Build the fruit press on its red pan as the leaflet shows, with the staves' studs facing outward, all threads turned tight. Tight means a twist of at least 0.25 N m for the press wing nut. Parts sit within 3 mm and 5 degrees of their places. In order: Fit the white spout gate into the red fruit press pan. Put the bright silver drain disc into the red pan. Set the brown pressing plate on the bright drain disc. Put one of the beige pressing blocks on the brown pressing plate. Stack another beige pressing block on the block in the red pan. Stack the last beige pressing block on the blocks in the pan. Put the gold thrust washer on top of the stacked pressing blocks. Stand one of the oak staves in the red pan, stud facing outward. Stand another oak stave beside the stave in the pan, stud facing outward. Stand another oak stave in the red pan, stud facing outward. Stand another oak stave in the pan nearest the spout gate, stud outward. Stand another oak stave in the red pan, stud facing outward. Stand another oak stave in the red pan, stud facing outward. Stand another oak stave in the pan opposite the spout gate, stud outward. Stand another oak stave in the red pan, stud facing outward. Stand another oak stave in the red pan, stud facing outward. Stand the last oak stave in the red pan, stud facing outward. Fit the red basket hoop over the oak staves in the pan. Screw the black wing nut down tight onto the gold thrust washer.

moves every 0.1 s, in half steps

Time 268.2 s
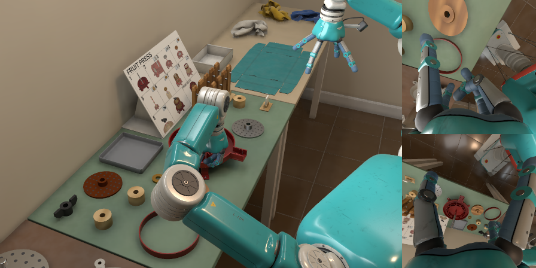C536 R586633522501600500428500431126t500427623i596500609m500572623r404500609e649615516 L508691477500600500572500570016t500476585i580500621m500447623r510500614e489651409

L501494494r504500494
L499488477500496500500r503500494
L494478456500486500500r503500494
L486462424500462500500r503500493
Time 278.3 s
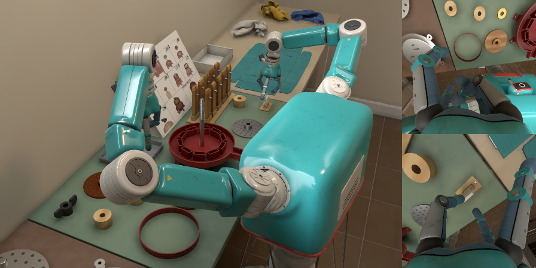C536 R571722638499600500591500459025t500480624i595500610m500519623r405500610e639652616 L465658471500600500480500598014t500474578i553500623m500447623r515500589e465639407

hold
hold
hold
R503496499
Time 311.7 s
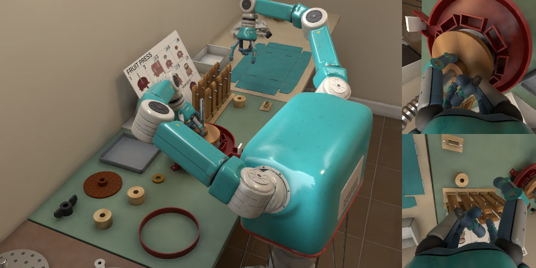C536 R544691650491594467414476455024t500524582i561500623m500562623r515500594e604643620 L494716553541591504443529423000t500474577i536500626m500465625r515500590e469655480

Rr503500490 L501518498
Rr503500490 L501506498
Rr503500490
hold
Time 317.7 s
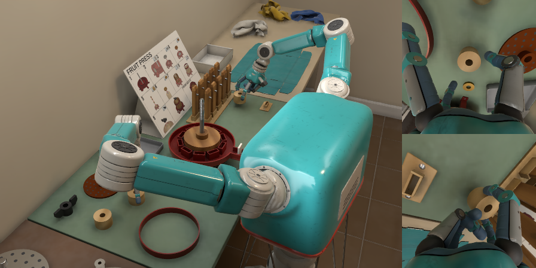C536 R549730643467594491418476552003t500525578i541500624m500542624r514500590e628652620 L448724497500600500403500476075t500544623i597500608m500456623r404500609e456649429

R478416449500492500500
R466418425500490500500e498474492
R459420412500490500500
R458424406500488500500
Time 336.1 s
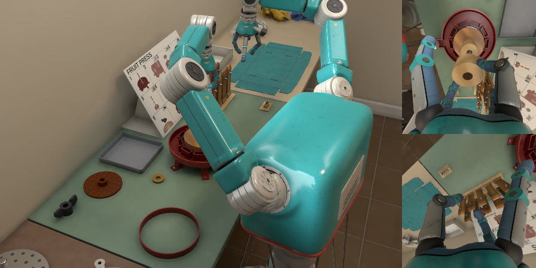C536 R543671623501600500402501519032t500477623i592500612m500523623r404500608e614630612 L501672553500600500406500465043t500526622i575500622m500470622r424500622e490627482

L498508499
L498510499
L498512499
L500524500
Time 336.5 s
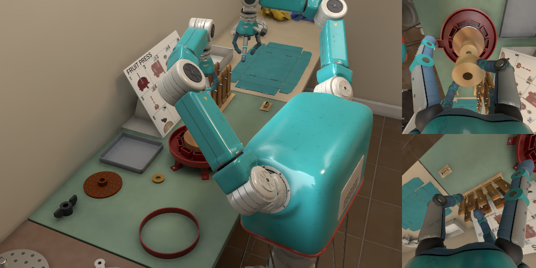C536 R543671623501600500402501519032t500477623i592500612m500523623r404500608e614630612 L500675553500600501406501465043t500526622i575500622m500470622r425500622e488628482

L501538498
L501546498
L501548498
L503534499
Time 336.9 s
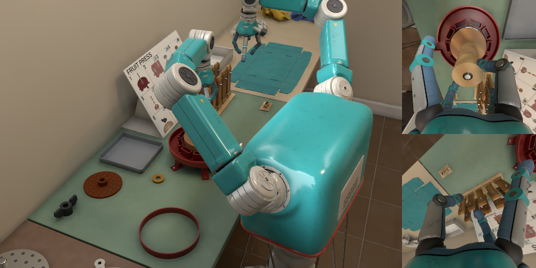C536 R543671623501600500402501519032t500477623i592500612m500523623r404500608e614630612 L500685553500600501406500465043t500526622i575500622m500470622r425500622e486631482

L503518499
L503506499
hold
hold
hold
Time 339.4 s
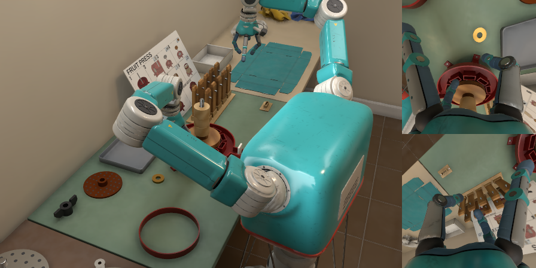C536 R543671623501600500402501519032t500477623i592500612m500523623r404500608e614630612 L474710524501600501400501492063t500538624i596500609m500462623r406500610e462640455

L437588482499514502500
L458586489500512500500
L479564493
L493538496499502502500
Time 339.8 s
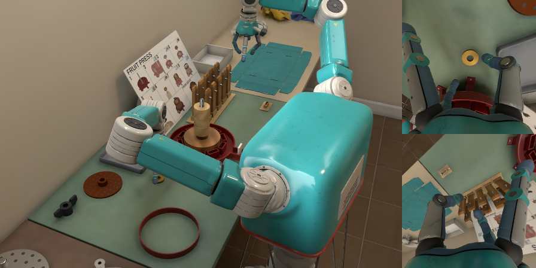C536 R542671623501600500402501519032t500477623i592500612m500523623r404500608e614630612 L464728522501600500400501501063t500538624i596500609m500462623r406500610e458651454

L500516500
hold
hold
hold
L501504498t500494500m500505500r498500498
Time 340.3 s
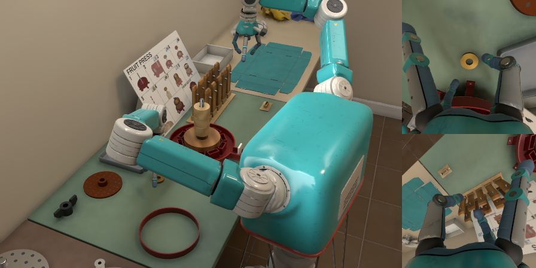C536 R543671623501600500402501519032t500477623i592500612m500523623r404500608e614630612 L464731522500600500400500501063t500538624i596500609m500462623r406500610e457652454

L501514498
L500532500t500494500m500505500e500510509
L502542501502502501500t500494500m500505500e497520510
L502534501t500494500m500505500e497520510
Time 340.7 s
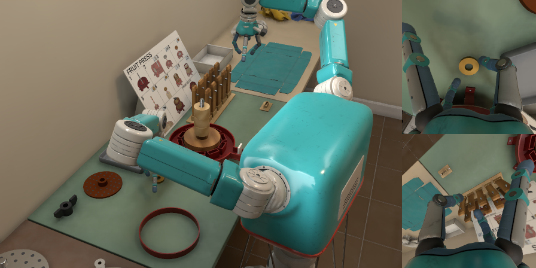C536 R543671623501600500402501519032t500477623i592500612m500523623r404500608e614630612 L463736522500600500400500501052t500532624i596500609m500467623r406500611e457655456

L500520500t500494500m500505500
L501508498t500494500m500505500
Lt500494500m500505500
Lt500494500m500505500
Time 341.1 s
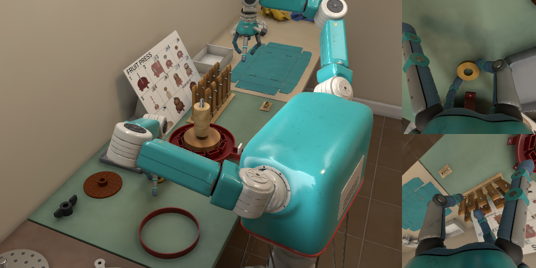C536 R543671623501600500402501519032t500477623i592500612m500523623r404500608e614630612 L463740522499600500400499502039t500525624i596500609m500473623r406500611e457656457

Lt500498499m500502499
Lt500485492i499500501m500522490r499500499
Lt500473483i496500503m500538476r501500501
Lt500466475i494500505m500545463r504500503
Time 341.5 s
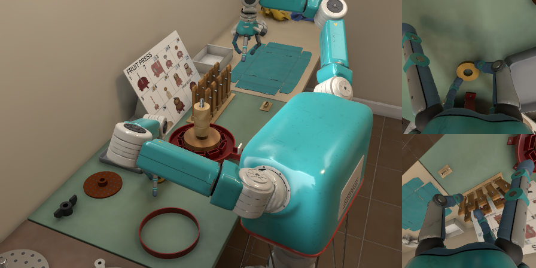C536 R543671623501600500402501519032t500477623i592500612m500523623r404500608e614630612 L463740522499600500400499502035t500522623i596500609m500474623r407500611e457656457

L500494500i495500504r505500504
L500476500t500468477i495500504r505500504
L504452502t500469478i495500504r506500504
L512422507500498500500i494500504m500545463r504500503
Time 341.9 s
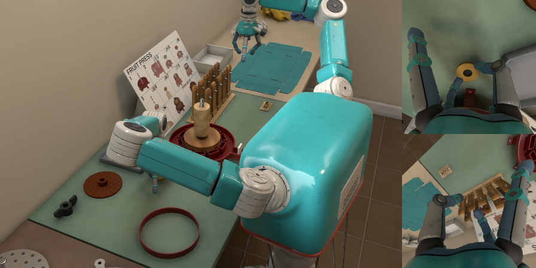C536 R542671623501600500402501519032t500477623i592500612m500523623r404500608e614630612 L463738522500600500400500502032t500520622i589500614m500475622r412500615e457654456

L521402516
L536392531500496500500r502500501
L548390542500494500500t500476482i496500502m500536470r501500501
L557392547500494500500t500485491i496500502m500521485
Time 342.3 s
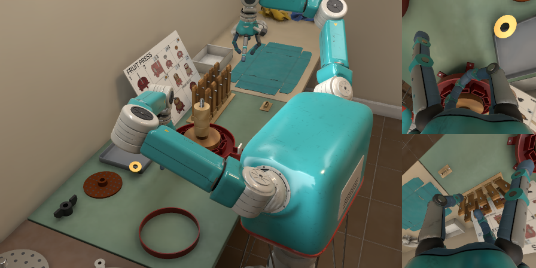C536 R543671623501600500402501519032t500477623i592500612m500523623r404500608e614630612 L471714528500600500400500499000t500504613i583500618m500497611r416500618e462643458

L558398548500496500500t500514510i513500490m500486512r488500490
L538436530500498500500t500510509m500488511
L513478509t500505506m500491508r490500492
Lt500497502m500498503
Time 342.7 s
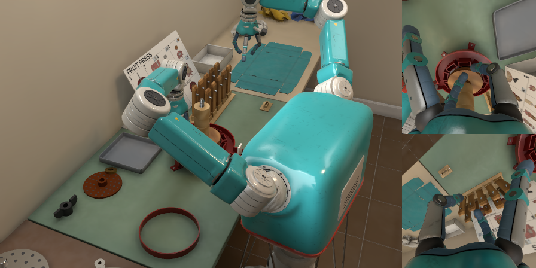C536 R543671623501600500402501519032t500477623i592500612m500523623r404500608e614630612 L479700535499600500400499497011t500513622i593500611m500488621r407500611e467637464

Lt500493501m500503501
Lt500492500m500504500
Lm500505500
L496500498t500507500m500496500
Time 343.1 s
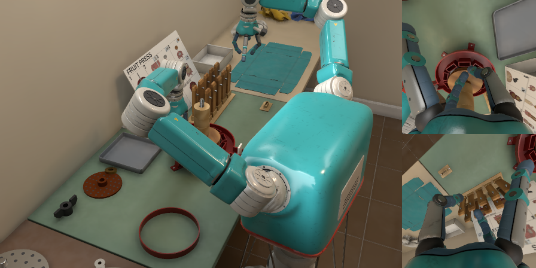C536 R543671623501600500402501519032t500477623i592500612m500523623r404500608e614630612 L479700535500600500400500497001t500504623i596500608m500490623r403500608e467637464

L479508497t500519500m500486500
L452518497500504500500t500526500m500478500
L420534493500510500500t500523500m500478500
L396546491500516500500
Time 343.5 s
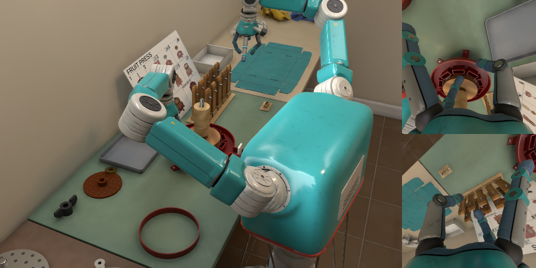C536 R543671623501600500402501519032t500477623i592500612m500523623r404500608e614630612 L468705534500600500400500500043t500529623i596500608m500473623r404500608e464642463

L384552492500520500500
L382554491502520501500
L384556492501520503500
L387556491499520502500
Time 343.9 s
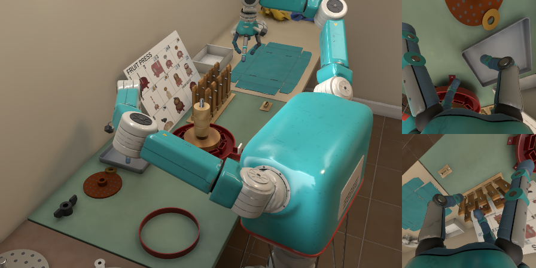C536 R543671623501600500402501519032t500477623i592500612m500523623r404500608e614630612 L445715533500600500401500513057t500535623i596500608m500465623r404500608e460654463

L397554492500518500500
L414550494502514501500
L443538496
L470524497
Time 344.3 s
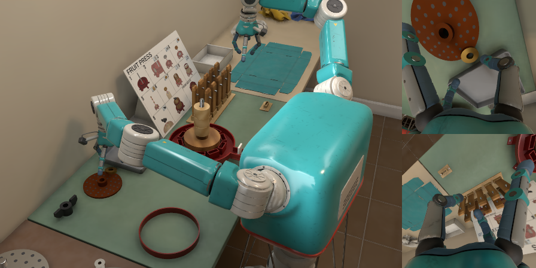C536 R542671623501600500402501519032t500477623i592500612m500523623r404500608e614630612 L423729532501600500403501525058t500536623i596500608m500465623r404500608e460667470

L489510499
hold
hold
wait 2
Lt500501500i502500498m500499500r498500498
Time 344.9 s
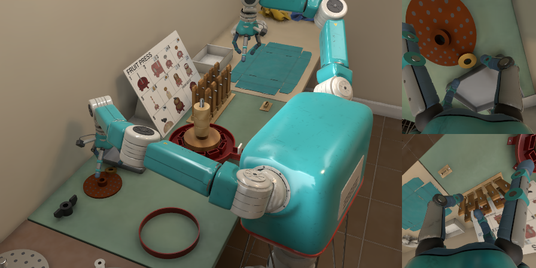C536 R543671623501600500402501519032t500477623i592500612m500523623r404500608e614630612 L422730532500600500403500525058t500536623i597500608m500464623r403500608e461668471

hold
Lr498500498
Lr498500498
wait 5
L501516494500502500500r497500497
L499536488
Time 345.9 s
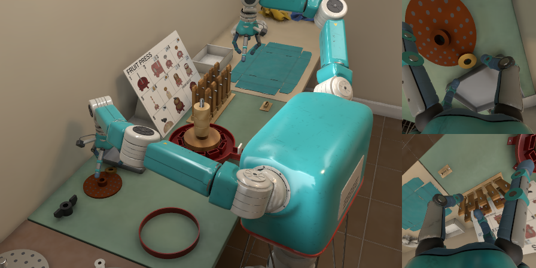C536 R543671623501600500402501519032t500478623i592500612m500523623r404500608e614630612 L422732531500600500403500525059t500536623i598500607m500464623r401500606e460669470

L499542490
L500536496r498500498
L502520501499500502500
hold
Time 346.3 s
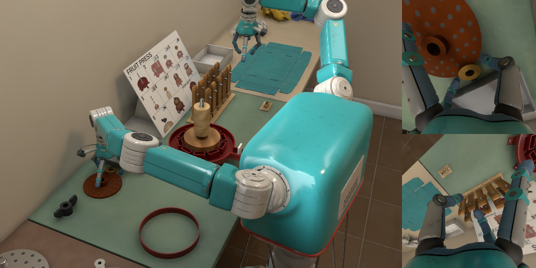C536 R543671623501600500402501519032t500477623i592500612m500523623r404500608e614630612 L421740530500600500403500525059t500536623i598500607m500464623r399500604e460673470

L501498498500500500500
L501496498
Lt500491500m500505501
Lt500493501m500503501
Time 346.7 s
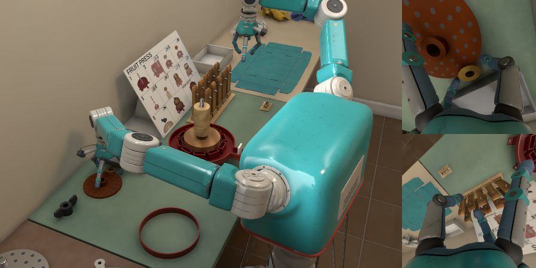C536 R543671623501600500402501519032t500477623i592500612m500523623r404500608e614630612 L421740530500600500403500525057t500535623i598500607m500465623r398500603e460673470

Lt500493501m500503501
Lt500492500m500503501
Lt500491499m500504501
Lt500493499m500504500
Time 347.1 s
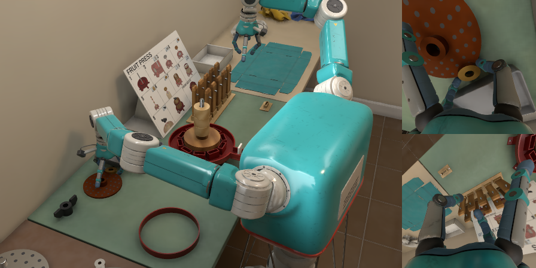C536 R543671623501600500402501519032t500477623i592500612m500523623r404500608e614630612 L421740530500600500403500525042t500524624i598500607m500469625r398500603e460673470

Lt500491498m500505500
Lt500490498m500506500
Lt500490497
Lm500506499
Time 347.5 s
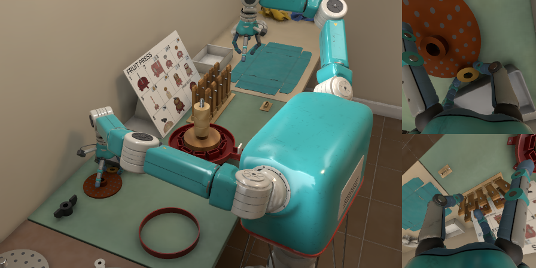C536 R543671623501600500402501519032t500477623i592500612m500523623r404500608e614630612 L421740530500600500403500525036t500518624i598500607m500469626r398500603e460673470

Lt500494496
Lt500497496
Lt500499497
R499498497500498500500 Lt500501498
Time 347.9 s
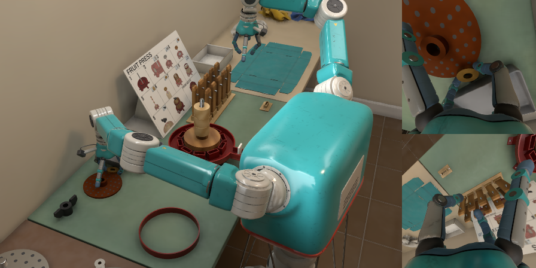C536 R543671623501600500402501519032t500477623i592500612m500523623r404500608e614630612 L421740530500600500403500525037t500519622i598500607m500469626r398500603e460673470

R486506492500486500500
R474514486503470499500 Lt500501503
R465518481504440497500 Lt500496502
R460520481505410496500
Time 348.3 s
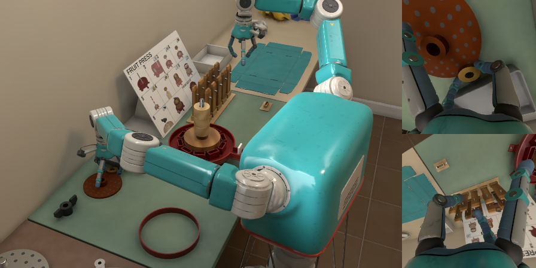C536 R538674621501600501400501502032t500477623i592500612m500523623r404500608e609630613 L421740530500600500403500525037t500521623i598500607m500471625r398500603e460673470

R459522480506398494500e457502499 Lt500495500
R461522479506398494500e458500498 Lt500495499
R463520480504398493500e460504499 Lt500495498
R462520482505396491500e457508499 Lt500496497
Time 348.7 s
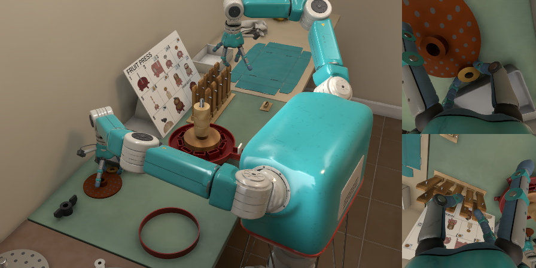C536 R528680617504600506433507426032t500478623i592500612m500523623r404500608e600631613 L421740530500600500403500525036t500519624i598500607m500470625r398500603e460673470

R462522482504396488500e455510498 Lt500498497
R463522480502398488500e455512498 Lt500500497
R463522480502398488500e455514498
R462522482501398485500e455514496 Lt500500501
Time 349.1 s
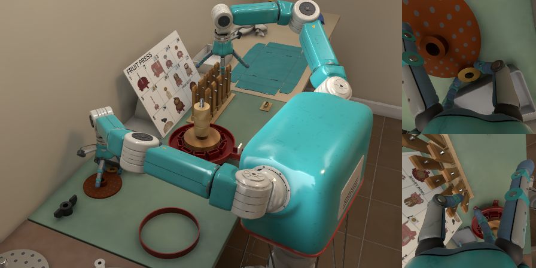C536 R521685613506599511496511401032t500478623i592500612m500523623r404500608e590634613 L421740530500600500403500525037t500521622i598500607m500470625r398500603e460673470

R462522482502398483500e454516493 Lt500498502
R465524481501398482500e455518494 Lt500495501
R465528481499400481500e456518492 Lt500494500
R465530481499406481500 Lt500493499
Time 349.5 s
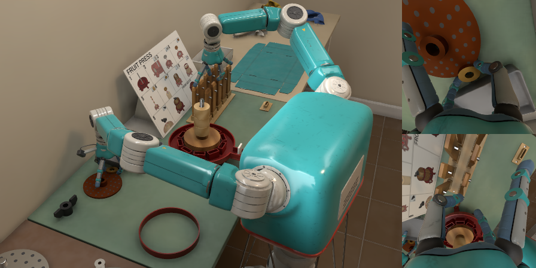C536 R512691610509598516568506427032t500478623i592500612m500523623r404500608e579637611 L421740530500600500403500525036t500521625i598500607m500471625r398500603e460673470

R472528485499436488500 Lt500494497
R482522490500470496500 L503498499t500495496
R492512493501488498500 Lt500499497
Lt500501497
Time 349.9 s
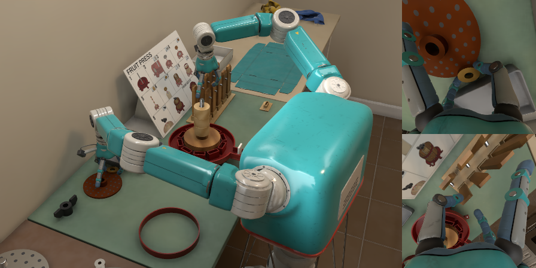C536 R507697607509598519592499460032t500477623i592500612m500523623r404500608e574640610 L421740530500600500403500525036t500520623i598500607m500470625r398500603e460673470

Lt500500497
Lt500499498
Lt500498500
Lt500495501
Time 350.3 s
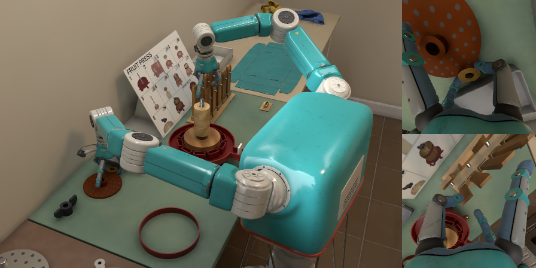C536 R507697607509598520592499460032t500477623i592500612m500523623r404500608e574641610 L422740530500600500403500525037t500521621i598500607m500471625r398500603e460673470

hold
L501484498t500494500
L501466498t500494500
L502438501
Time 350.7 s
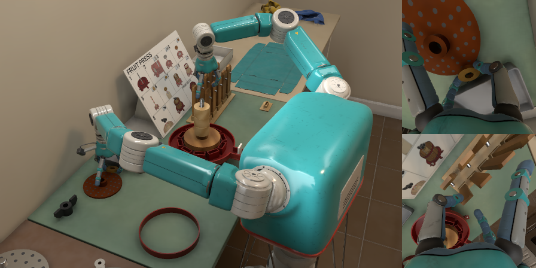C536 R507697607509598520592499460032t500478623i592500612m500523623r404500608e574641610 L421738530500600500403500525036t500520624i598500607m500470625r398500603e460671470

L504414500t500496499
L528408499504498500500t500497498
L560414498507498499500t500500497
L583420497507496499500t500503498
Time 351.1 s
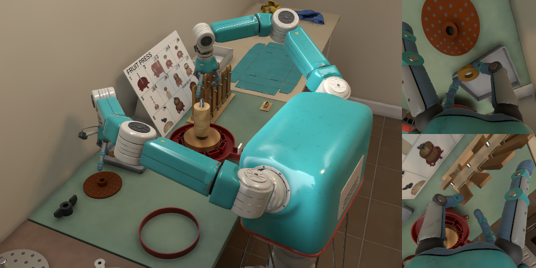C536 R507697607509598520592499460032t500477623i592500612m500523623r404500608e574640610 L428719530500600503403499525037t500520624i598500607m500470626r398500603e459659463

L597426498509496500500e501432448
L605432500510496499500t500499500
L608436502510496499500t500497501
L607438508510496499500t500498501
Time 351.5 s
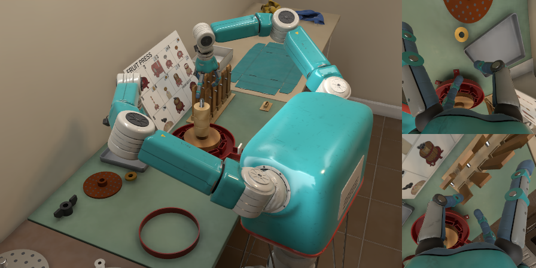C536 R507697607509598520592499460032t500478623i592500612m500523623r404500608e574640610 L450704530499599510402497521033t500520623i598500607m500475624r398500603e459646453

L604438518508496498500
L602436526508496498500
L602436535510496499500
L597438544510496499500
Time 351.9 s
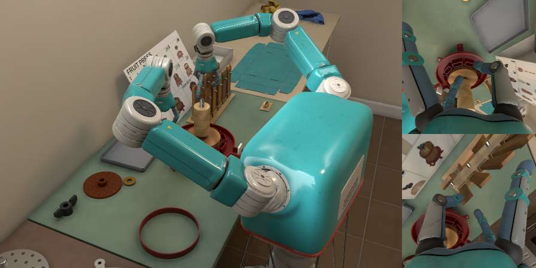C536 R507697607509598520592499460032t500478623i592500612m500523623r404500608e574640610 L470692535500599516402497518031t500520624i598500607m500475624r398500603e464636455

L593438551510496499500
L591440554510496499500
L589444555510498499500
L576456548506498497500e544474544
